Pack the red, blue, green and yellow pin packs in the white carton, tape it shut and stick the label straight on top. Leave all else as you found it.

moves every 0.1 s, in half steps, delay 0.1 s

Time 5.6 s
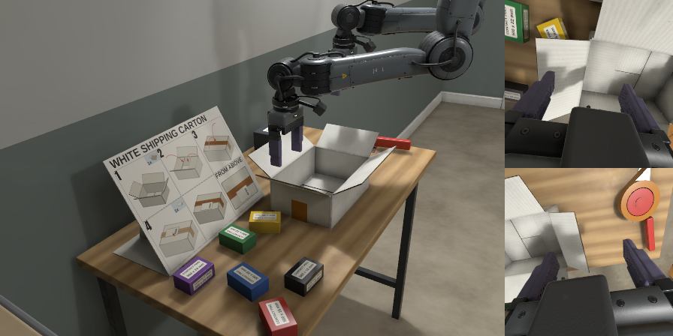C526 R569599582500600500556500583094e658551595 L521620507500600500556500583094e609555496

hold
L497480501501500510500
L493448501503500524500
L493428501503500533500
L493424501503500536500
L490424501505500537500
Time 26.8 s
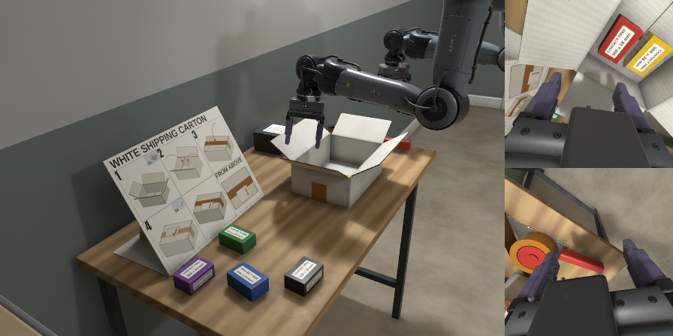C526 R623626634500600500598500520094e704581596 L532625534488598487598509481076e608582484

L468488394496480498500
L468488394497480496500
L469490393497478496500
L468488394497478496500
L468488394497480496500
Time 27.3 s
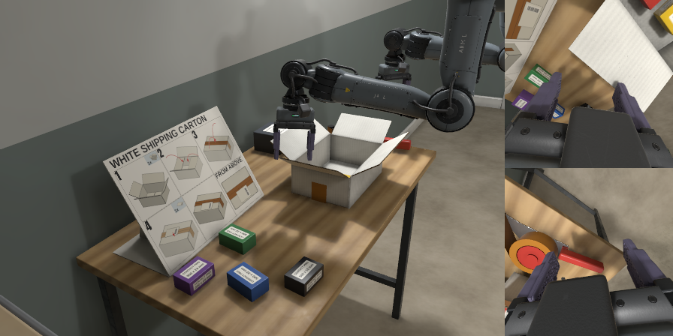C526 R623626634500600500598500520094e704581596 L524622507494598483600506499076e610582482

L467492396498480499500
L467500396498478499500
L464514399503474499500
L459526403506470501500
L462534407508468502500
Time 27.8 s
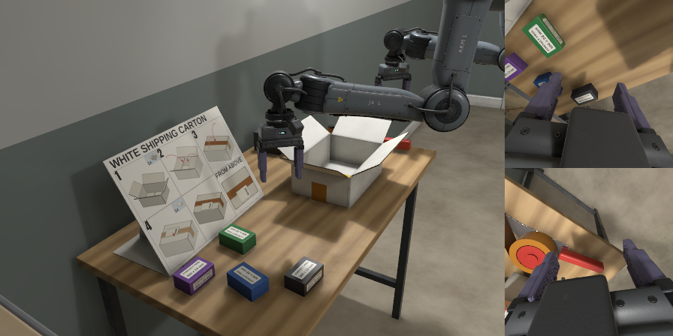C526 R623626634500600500598500520094e704581596 L515623479500599484598504522076e605581483

L461540408507468504500
L459544407507468504500
L458542409508468502500
L458542409510468503500
L456542408509468505500
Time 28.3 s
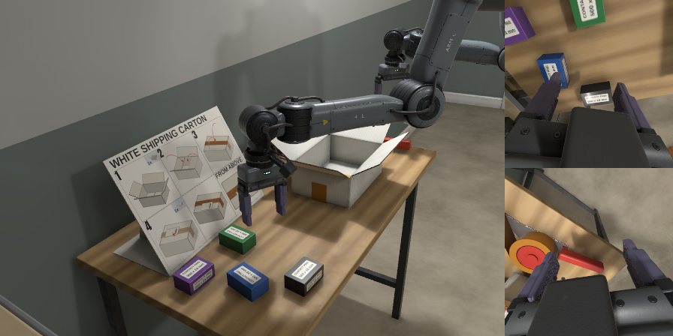C526 R623626634500600500598500520094e704581596 L504634454502600493586502550076e592578484

L456542408507468504500
L460538415505470503500
L474522447504480502500
L492508482
L500502500499500502500
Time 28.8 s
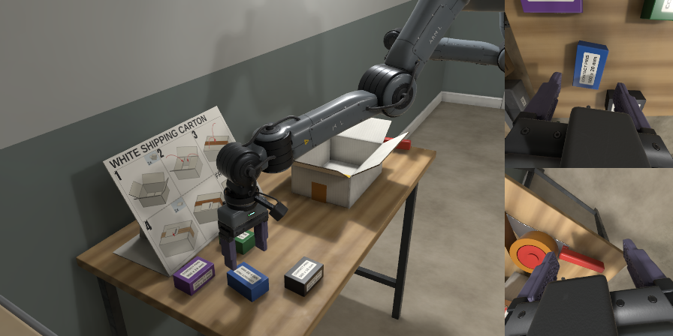C526 R623626634500600500598500520094e704581596 L495643434501600500572499570076e573568476

hold
L498504499
L497538501
L498572504
L498578504
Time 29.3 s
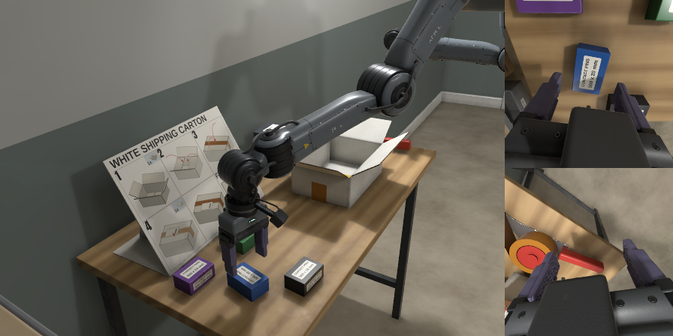C526 R623626634500600500598500520094e704581596 L495652435500600500572500569076e570566475

L498564499499498502466
L499538497
L500514500500500500500
hold
hold
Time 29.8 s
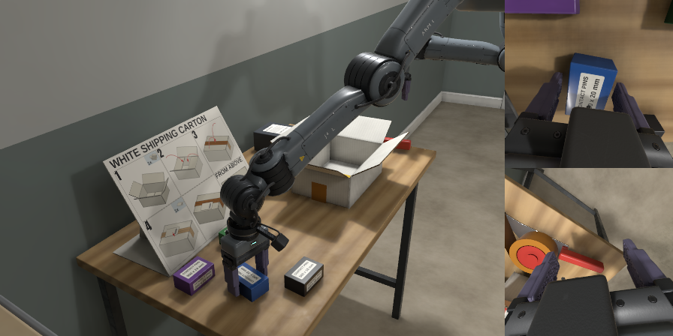C526 R623626634500600500598500520094e704581596 L495661435500600500572500570066e564560472

hold
hold
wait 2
L506484506492502502500e533536531
L512466511486502504500e563562552
L519460519485502503500
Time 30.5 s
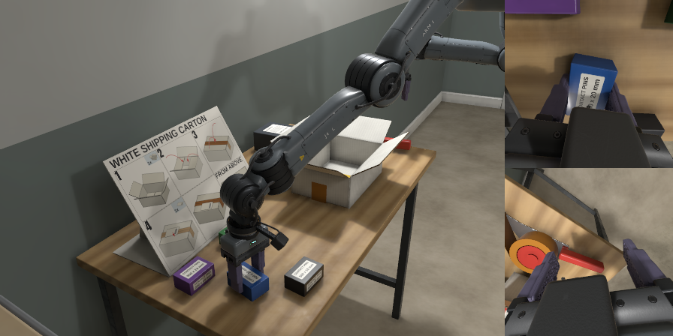C526 R623626634500600500598500520094e704581596 L495658436499600496572504569052e571567477

L517456516485502503500
L515452526486506504500
L521446557494514503500
L528444583497522501500
L528444592499524502500
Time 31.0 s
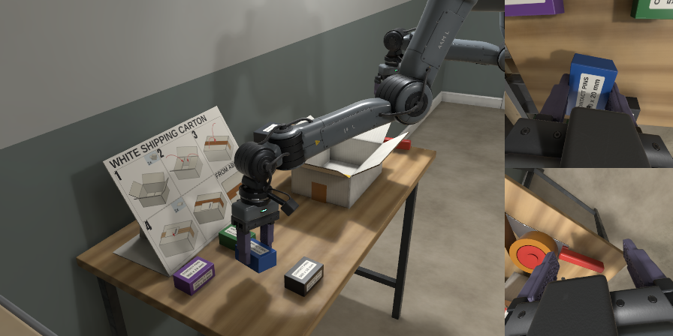C526 R623626634500600500598500520094e704581596 L500646444495599486576513564052e586576483

L526446591499524502500
L525446593500524500500
L525448593500524500500
L525446593499522502500
L525446593499522502500
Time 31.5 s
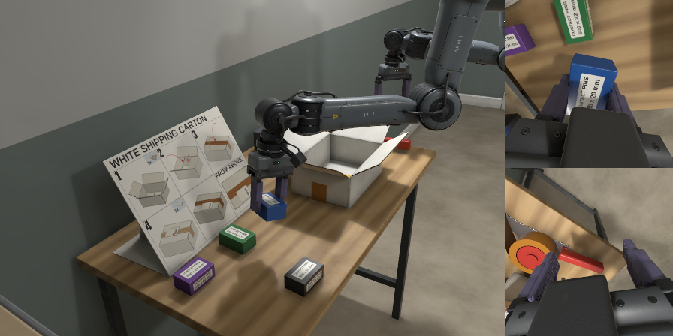C526 R623626634500600500598500520094e704581596 L508632469490599486588515545052e603581485

L525448593500524500500
L527452594500526500500
L530460596500526500500e514498487
L536474597502526501500e512500491
L543490598504530497500
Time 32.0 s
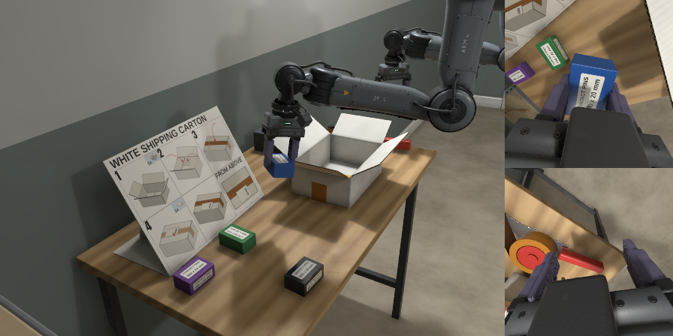C526 R623626634500600500598500520094e704581596 L516618496486598488596516524052e610581482

L546502600503532495500
L548508601503532495500
L549512599504532497500
L550514597504530497500
L550514597505530496500
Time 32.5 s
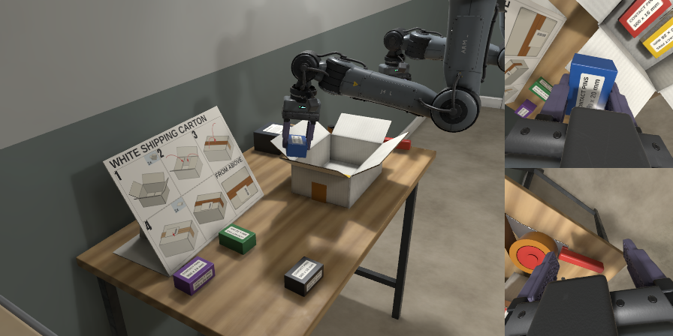C526 R623626634500600500598500520094e704581596 L529619523486599495599513496052e614582483

L549512599505532496500
L551514600505532496500
L552518597505532496500
L554528590503530495500
L557546579501528494500
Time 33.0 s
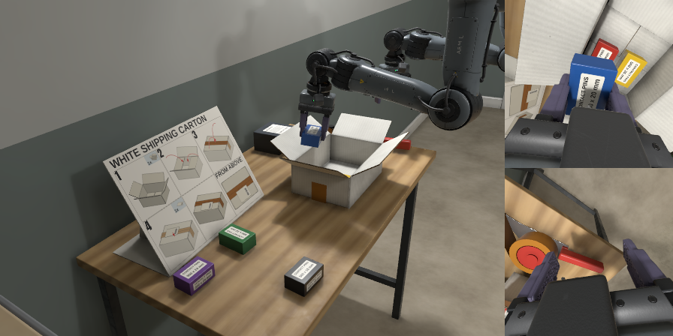C526 R623626634500600500598500520094e704581596 L543623550490599502594510467052e616583489

L559562564498526495500
L560576548497522494500
L552586535495518493500
L539596521495512493500
L524592511497506494500
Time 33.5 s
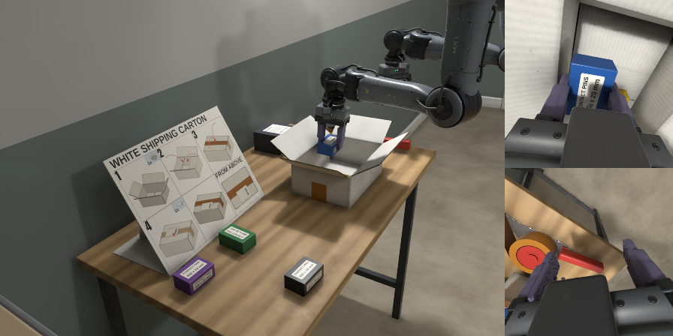C526 R623626634500600500598500520094e704581596 L560644567497600501584503445052e616583495

L511576501
L503552499499500497510
L499526497
hold
hold
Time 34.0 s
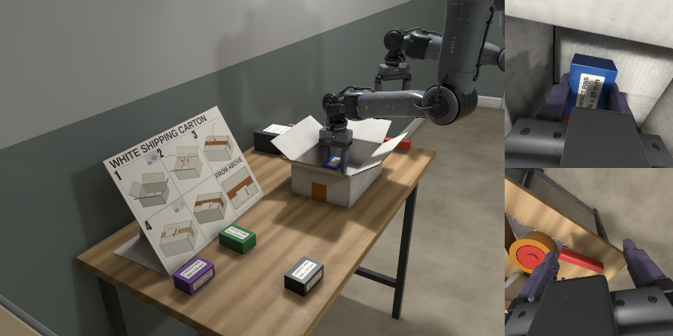C526 R623626634500600500598500520094e704581596 L563659568500600500583499444052e616583498

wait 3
L500500500
hold
hold
L504454493502498501514
L509410487503494504500
